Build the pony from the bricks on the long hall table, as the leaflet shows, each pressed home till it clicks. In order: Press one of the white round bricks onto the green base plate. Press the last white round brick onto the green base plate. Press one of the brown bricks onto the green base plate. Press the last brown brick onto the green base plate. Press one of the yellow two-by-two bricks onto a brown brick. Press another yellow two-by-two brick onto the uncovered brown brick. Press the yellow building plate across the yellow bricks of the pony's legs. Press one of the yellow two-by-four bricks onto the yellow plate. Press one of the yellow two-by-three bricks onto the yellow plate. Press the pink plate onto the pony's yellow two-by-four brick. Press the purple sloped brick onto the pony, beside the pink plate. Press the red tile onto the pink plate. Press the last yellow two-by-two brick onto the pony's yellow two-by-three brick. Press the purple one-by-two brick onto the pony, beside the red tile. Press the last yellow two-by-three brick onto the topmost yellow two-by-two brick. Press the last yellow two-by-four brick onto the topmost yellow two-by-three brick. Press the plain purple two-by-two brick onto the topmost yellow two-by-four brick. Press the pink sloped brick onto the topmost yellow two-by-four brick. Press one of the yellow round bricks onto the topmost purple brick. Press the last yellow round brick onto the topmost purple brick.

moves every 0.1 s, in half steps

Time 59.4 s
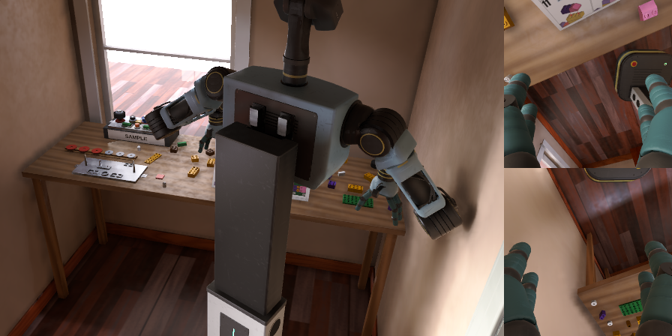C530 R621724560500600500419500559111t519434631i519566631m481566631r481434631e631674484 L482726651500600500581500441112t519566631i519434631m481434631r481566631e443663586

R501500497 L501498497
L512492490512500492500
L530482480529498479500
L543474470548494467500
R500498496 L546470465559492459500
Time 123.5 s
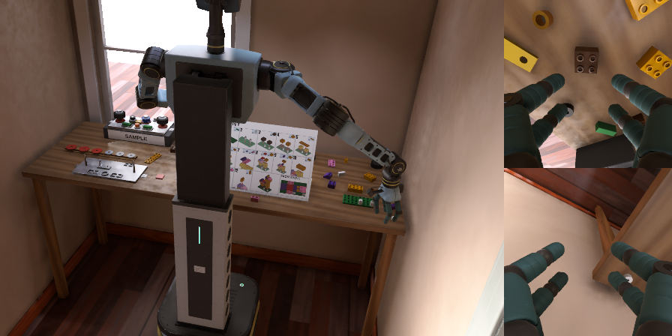C530 R643754598507600501473501596046t518469631i519531631m481531631r481469631e576656590 L466762751489599510431500428046t519531631i519469631m481469631r481531631e404693713

hold
hold
L498500498
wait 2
L497498496
hold
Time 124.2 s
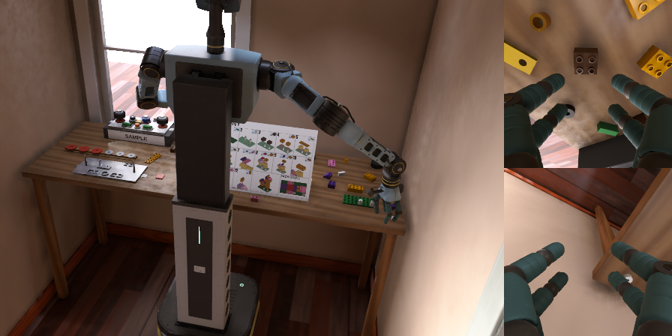C530 R643754598507600501473501596046t518469631i519531631m481531631r481469631e576656590 L466762750489599510430500429046t519531631i519469631m481469631r481531631e404693713

L497500496
hold
L498500498
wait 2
L499518504t500498500i500503500m500503500r500497500
L499536508502502498500t500492499i500513498m500513498r500487498
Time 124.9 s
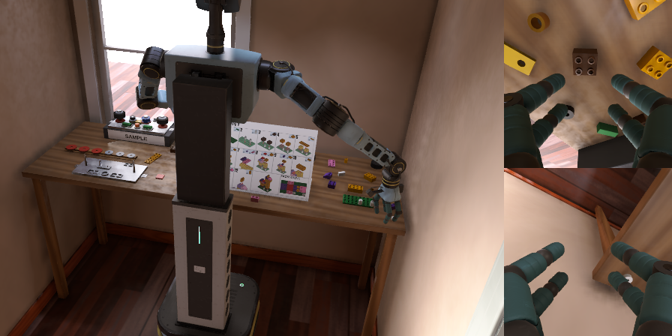C530 R643754598507600501473501596046t518469631i519531631m481531631r481469631e576656590 L466763750489599510430500429044t519530631i519470631m481470631r481530631e404693712

L499550508t500496499i500506499m500506499r500494499
L499552506t500501500i500499500m500499500r500501500
L498544502500502500500t500503501
L498534500m500495501
L496524499i500498501r500502501
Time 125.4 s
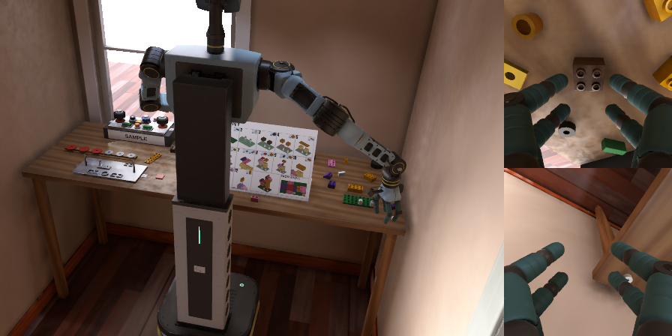C530 R643754598507600501473501596046t518469631i519531631m481531631r481469631e576656590 L466772751490599511429500430041t519529631i519472630m481472631r481528630e407695711

L496516499
hold
hold
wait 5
L498498502
hold
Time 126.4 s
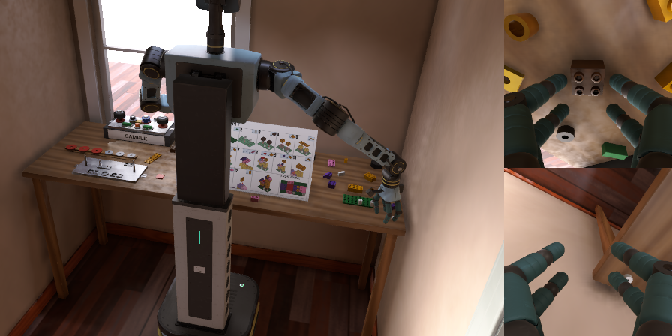C530 R643754598507600501473501596046t518469631i519531631m481531631r481469631e576656590 L466774751490599511429500430042t519529631i519471631m481471631r481529631e408696711

hold
hold
hold
L500500498t500488500i500512500m500512500r500488500
hold
L497502496t500488500i500512500m500512500r500488500
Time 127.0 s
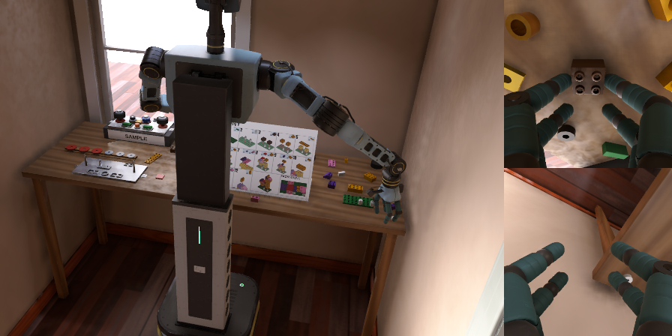C530 R643754598507600501473501596046t518469631i519531631m481531631r481469631e576656590 L466774752490599511429500430031t519523631i519476631m481476631r481524631e408696711

Lt500494498i500510497m500508498r500491497
L498502498t500482491i500529486m500523488r500476487
Lt500473484i500544472m500535476r500464475
Lt500472485i500543472m500530479r500470479
Lt500471485i500545470m500525482r500475482
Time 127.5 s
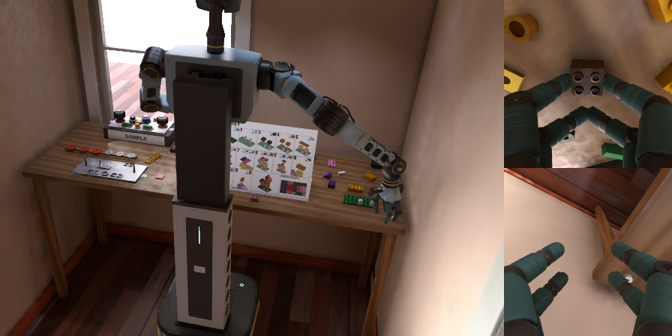C530 R643754598507600501473501596046t518469631i519531631m481531631r481469631e576656590 L466774751490599511429500430025t519519630i519479631m481495625r481504625e408696711

Lt500471485i500545469m500525482r500475482
Lm500526481
R489494510 L498488500i500545468
R476484528 L498470500
R459470551500500502500e503444491 L498444500
R444460569e514410498 L498420500
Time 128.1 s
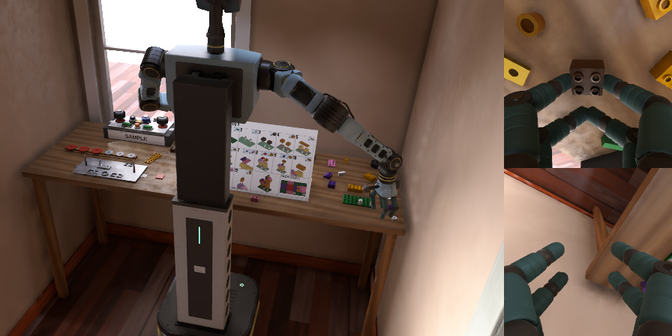C530 R639751603507600501473501596046t518469631i519531631m481531631r481469631e575652589 L466768751490599511429500430024t519519630i519479631m481495625r481504625e406695711

R434454583501500504500e528386514 L499396504500502500500e483486511
R425454590501500506500e534382527 L499378508500504500500e476468528
R421454593499500508500e527400530 L500368512500506500500e479462534
R419454593 L500362514e486458539
R419452595501500508500 L501362520498506500500
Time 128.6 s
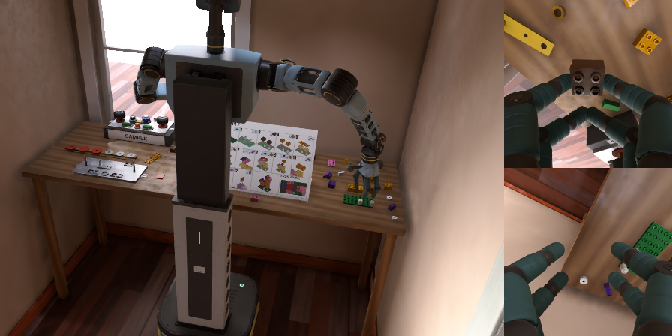C530 R625742621505600500473501596046t518469631i519531631m481531631r481469631e580631593 L467743754491599512427501432024t519519630i519479631m481495625r481504625e402689716

R421450593501500506500 L502360526498506502500
R423450592501500506500 L505362536500506502500
R425452590501500506500 L507366545500506500500e516434554
R432456583 L510370553500506500500e513410563
R440462574501500504500 L508374555e512392565
